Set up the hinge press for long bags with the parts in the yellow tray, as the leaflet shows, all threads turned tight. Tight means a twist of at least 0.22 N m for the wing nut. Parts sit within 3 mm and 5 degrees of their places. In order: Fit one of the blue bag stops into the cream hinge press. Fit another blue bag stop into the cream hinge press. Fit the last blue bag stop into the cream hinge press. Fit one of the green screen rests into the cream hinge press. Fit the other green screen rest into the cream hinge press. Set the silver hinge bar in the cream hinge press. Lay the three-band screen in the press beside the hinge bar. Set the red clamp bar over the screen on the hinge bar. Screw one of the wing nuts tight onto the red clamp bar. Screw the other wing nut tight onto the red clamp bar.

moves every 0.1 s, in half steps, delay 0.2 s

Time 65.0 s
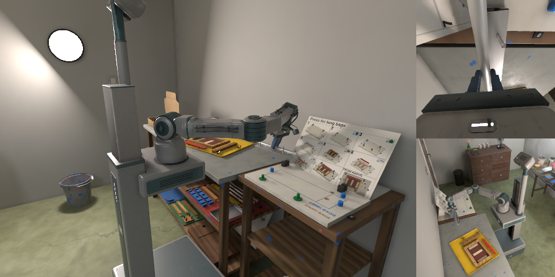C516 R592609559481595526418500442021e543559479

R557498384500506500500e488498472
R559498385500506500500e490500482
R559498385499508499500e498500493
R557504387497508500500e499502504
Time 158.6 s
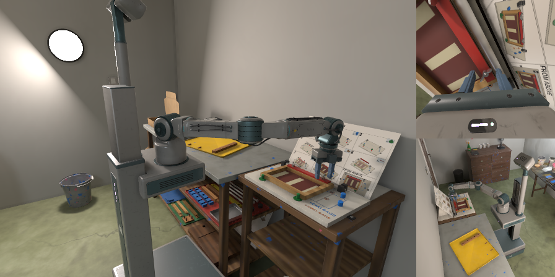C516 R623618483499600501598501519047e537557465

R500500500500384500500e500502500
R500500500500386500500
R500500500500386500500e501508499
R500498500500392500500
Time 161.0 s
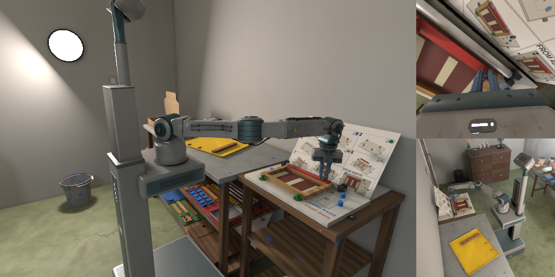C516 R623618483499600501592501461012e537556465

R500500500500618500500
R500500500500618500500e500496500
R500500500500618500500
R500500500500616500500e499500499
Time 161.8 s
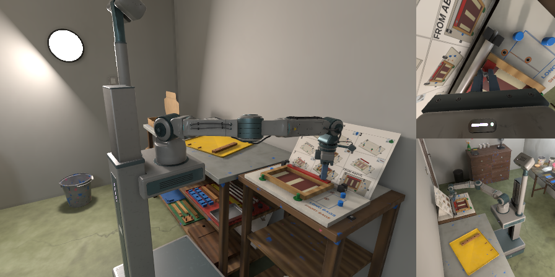C516 R623618483500600500451500413012e536554465

R500500500500618500500
R500500500500616500500e500492503
R500500500500616500500
R500500500500618500500e501500501
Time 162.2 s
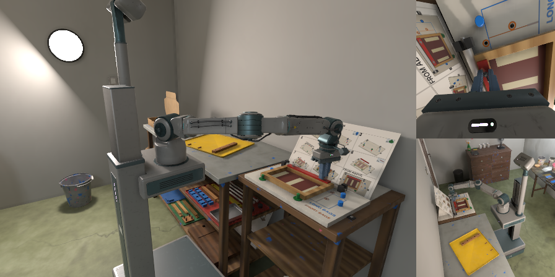C516 R623618483500600500402500479012e536552466

R500500500500618500500
R500500500500618500500
R500500500500610500500e502492504
R500500500500570500500
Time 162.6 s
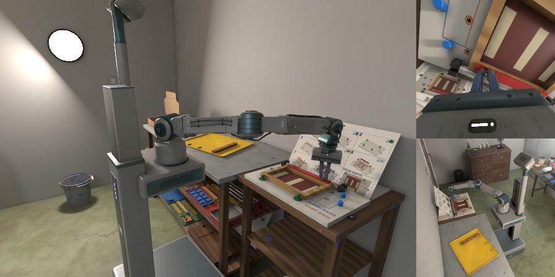C516 R623618483500600500420500559012e537552466

hold
R500500500500504500500
hold
R500500500500500500535
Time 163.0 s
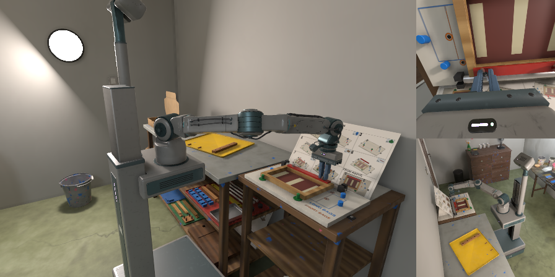C516 R623618483500600500450500587012e537550467

R500500500500492500500
R500500500500478500500
R499500501500448500500
R499500501500420500500e497508494
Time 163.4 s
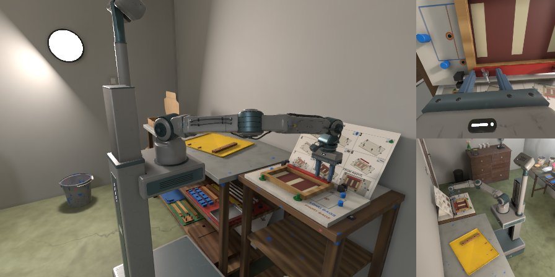C516 R623618483500600500447500585047e537550467

R500500500500400500500
R500500500500394500500
R500498500500390500500e498510496
R500498500500390500500
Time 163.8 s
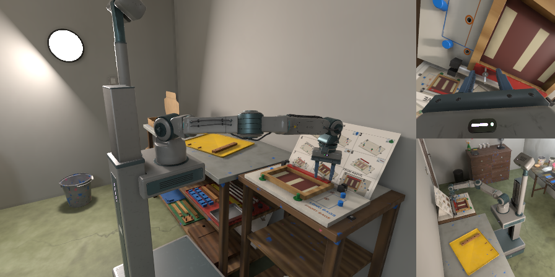C516 R623618483500600500409500541047e537551466

R500500497500390500500
R500500500500390500500e500508497
R499500501500390500500
R500502500500390500500
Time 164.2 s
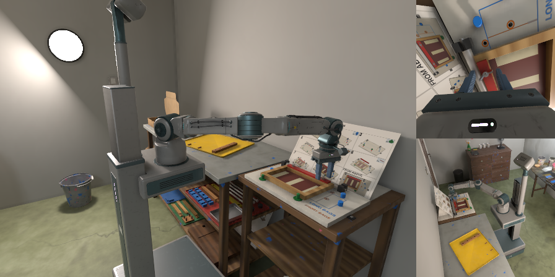C516 R623618483500600500407500463047e536552465

R500500500500390500500e499506499
R500498500500390500500
R500500500500390500500e499506499
R500498500500390500500
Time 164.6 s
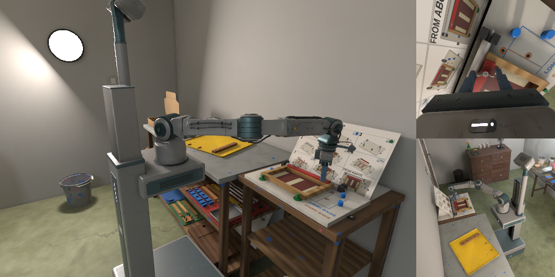C516 R622618483500600501461501408047e536554465

R499500501500390500500e499506499
R500500500499396499500
R500502500500434500500
R500500500500474500500
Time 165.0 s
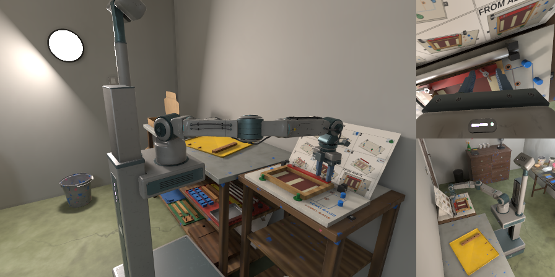C516 R622618483500600501538501408047e536555465

hold
hold
R500500500500506500460
R500500500500516500460e503508500
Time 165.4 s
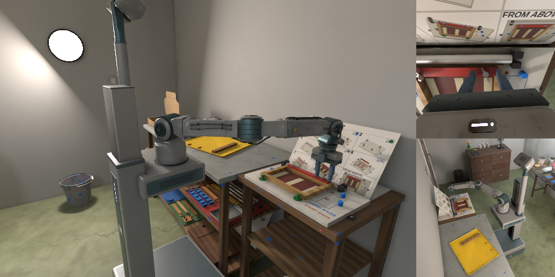C516 R623618483500600501556501417047e536555465

R499500501500542500460
R499500501500570500500
R501498501500594500500e499494501
R501498501500606500500
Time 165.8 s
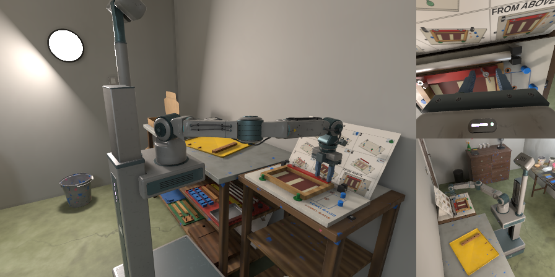C516 R622618483500600501538501407047e536556465

R500500500500612500482e501496501
R500500500500614500500
R500502500500616500500e497496500
R500502500500608500500
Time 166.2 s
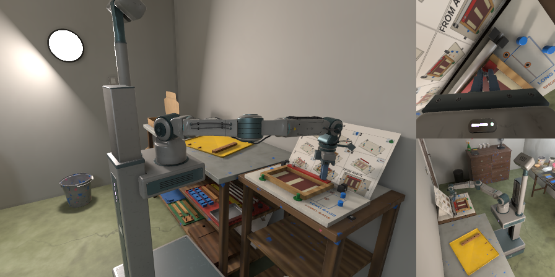C516 R623618483500600500463501407012e536554465

R500502500500570500500
R500502500500530500500
hold
hold
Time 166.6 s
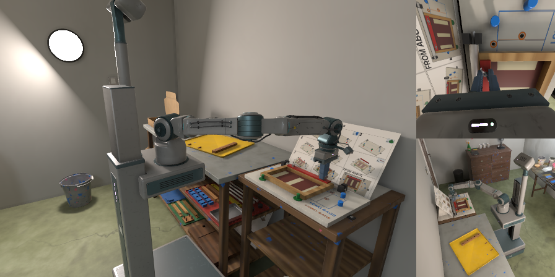C516 R623618483500600500417500445012e536553465

R500502500500502500518
hold
hold
hold
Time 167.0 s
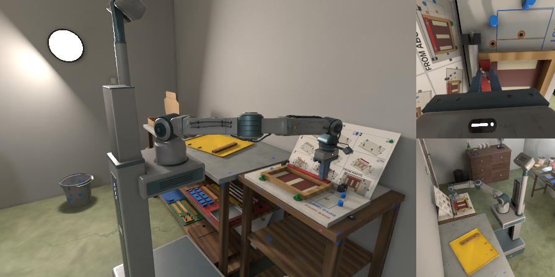C516 R623618483500600500416500446030e536553465

R500494500
R500478500
R499458499e496484499
R493434496e494474495
R481418491500500500530
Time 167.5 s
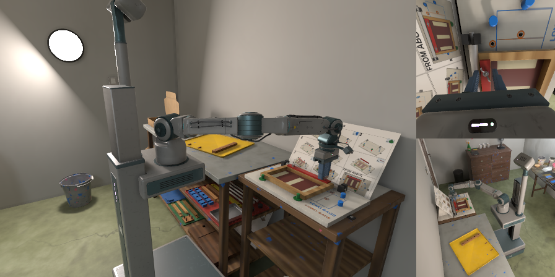C516 R623617483500600500416500446030e536552465

R460418479
R438430464
R419450451e433460420
R411466449
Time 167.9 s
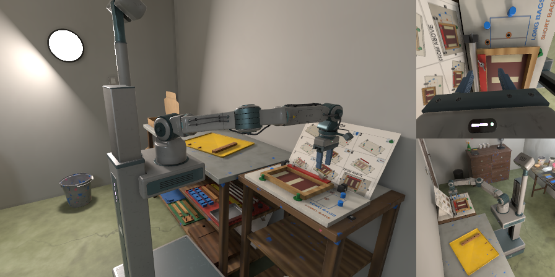C516 R619601481501600500416500446060e532544461

R409478447
R412480450e422474434
R430486461e436484451
R452490472e455488469
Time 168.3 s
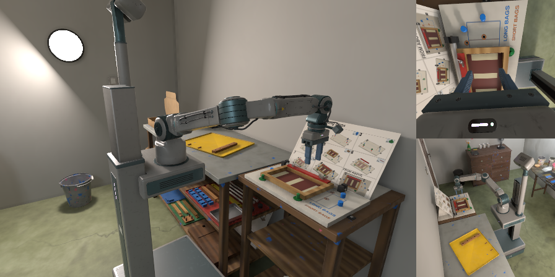C516 R601593471501600500416501446060e516535445

R476496485e478494485
hold
hold
hold
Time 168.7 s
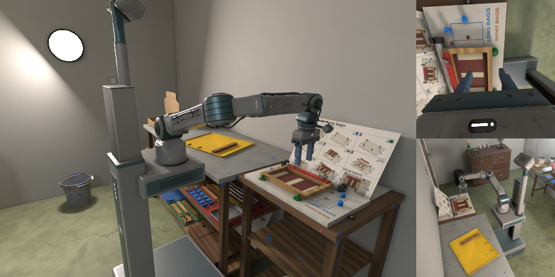C516 R590590464501600500416501446060e506532437

hold
hold
hold
hold
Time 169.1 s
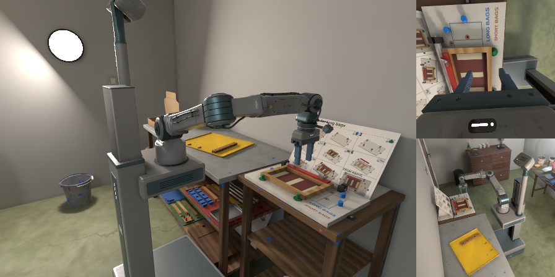C516 R590591464500600500416501446060e506533437

hold
hold
hold
hold
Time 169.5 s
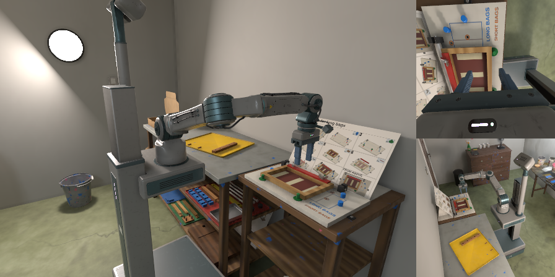C516 R590591464500600500416500446060e506533437

hold
hold
hold
hold
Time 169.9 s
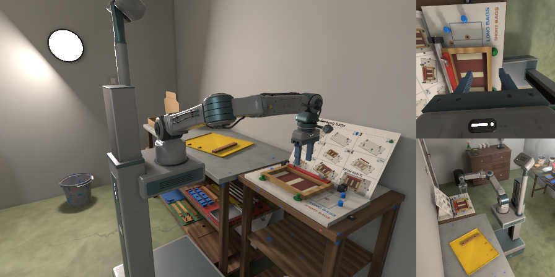C516 R590591464500600500416500446060e506533437

done
